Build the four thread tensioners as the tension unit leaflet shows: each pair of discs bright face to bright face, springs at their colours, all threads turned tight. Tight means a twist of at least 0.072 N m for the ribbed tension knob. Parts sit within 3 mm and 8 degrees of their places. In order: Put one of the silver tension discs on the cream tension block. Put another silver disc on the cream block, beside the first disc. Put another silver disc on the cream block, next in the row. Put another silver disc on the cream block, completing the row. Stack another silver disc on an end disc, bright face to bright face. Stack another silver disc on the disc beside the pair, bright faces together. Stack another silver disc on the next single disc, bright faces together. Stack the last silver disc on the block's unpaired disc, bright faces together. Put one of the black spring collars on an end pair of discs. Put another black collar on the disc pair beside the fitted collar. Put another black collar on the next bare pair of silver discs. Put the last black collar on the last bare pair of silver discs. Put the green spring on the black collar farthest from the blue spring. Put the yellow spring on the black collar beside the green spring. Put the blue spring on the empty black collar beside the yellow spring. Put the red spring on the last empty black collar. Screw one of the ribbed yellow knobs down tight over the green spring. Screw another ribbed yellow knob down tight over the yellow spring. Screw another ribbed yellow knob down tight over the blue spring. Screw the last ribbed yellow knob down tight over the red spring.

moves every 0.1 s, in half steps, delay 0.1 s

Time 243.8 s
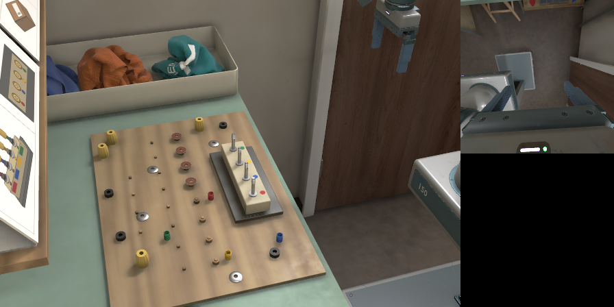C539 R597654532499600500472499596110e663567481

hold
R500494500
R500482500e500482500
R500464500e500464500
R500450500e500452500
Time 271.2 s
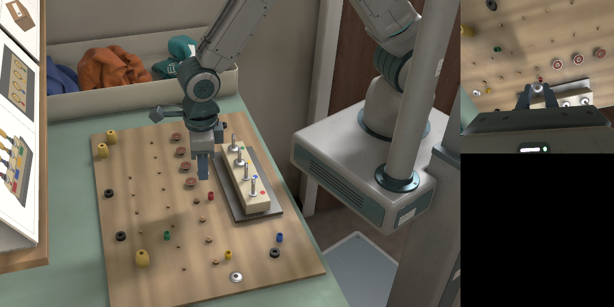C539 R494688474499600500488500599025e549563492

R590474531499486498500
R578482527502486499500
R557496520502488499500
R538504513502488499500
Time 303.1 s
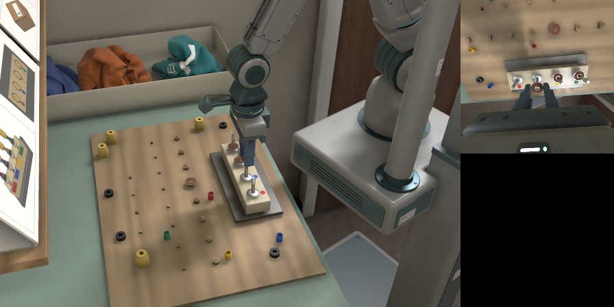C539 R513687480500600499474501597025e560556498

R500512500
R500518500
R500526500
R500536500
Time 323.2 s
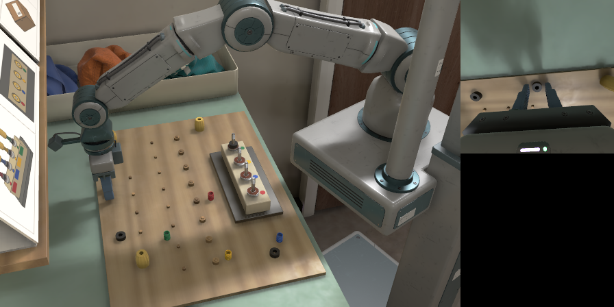C539 R435709478500600501474500597032e511611491

hold
hold
R500500500500500500481
hold
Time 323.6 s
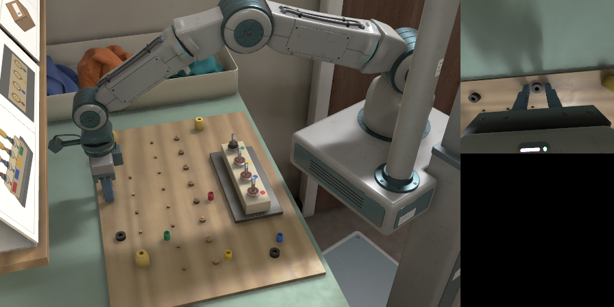C539 R435710478500600501474500597024e511611491

hold
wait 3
R500480500
R506460501
R528442506
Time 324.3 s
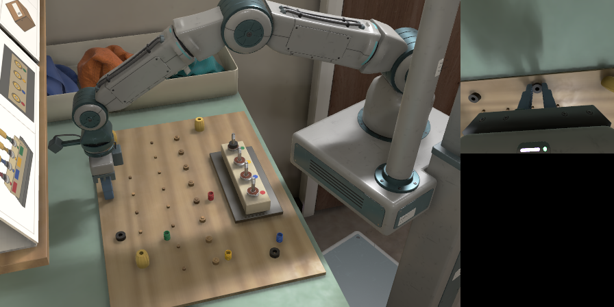C539 R435709478500600501474500597019e512611491

R557438510
R583446517
R600458520
R608468522
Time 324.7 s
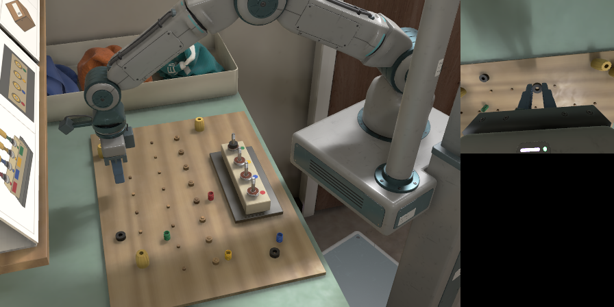C539 R447697480500600500474500597019e522589494

R611470523
R611470523
R609472524
R608472522
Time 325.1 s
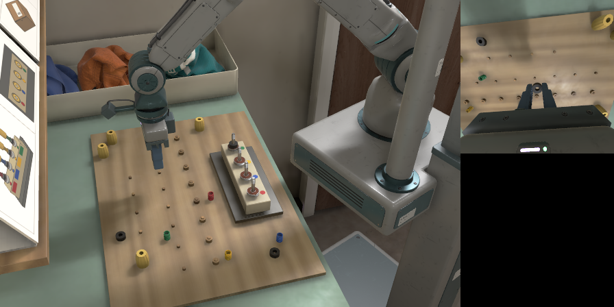C539 R466692484500600500474500597019e532576496

R608472522
R609470524
R606472523
R601478522
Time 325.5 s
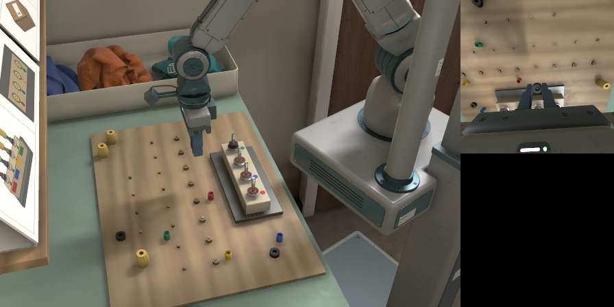C539 R491685489500600500474500597019e551561500

R589484518
R568496515
R545506511
R523512506
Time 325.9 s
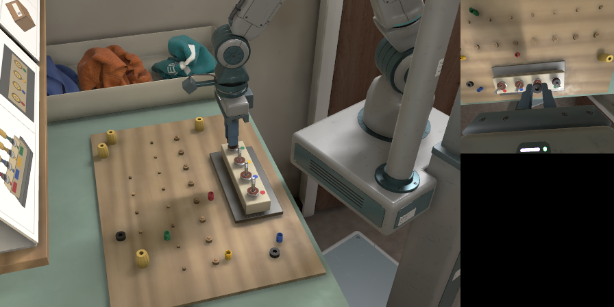C539 R507683493500600500474500597019e561555502

R511514502
R503512501
R500510500
hold
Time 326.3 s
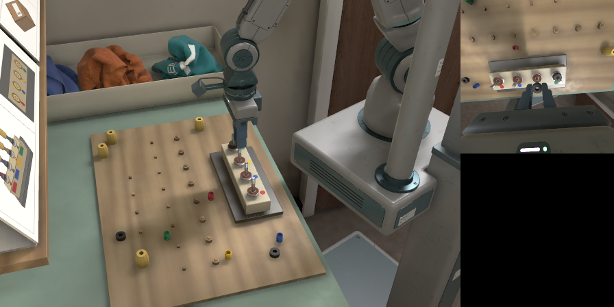C539 R510686493501600500474500597019e559556502

hold
hold
R500506500
R500510500
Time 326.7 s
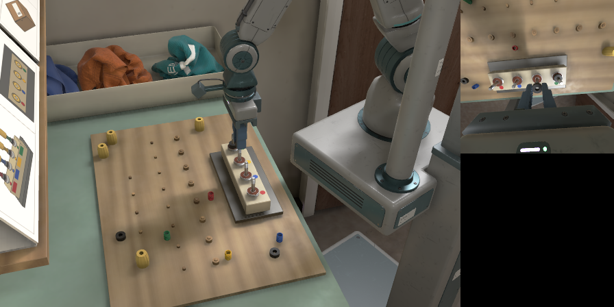C539 R509686493500600500474500597019e559556502

R502514499
R502512499
R502518499
R500524500
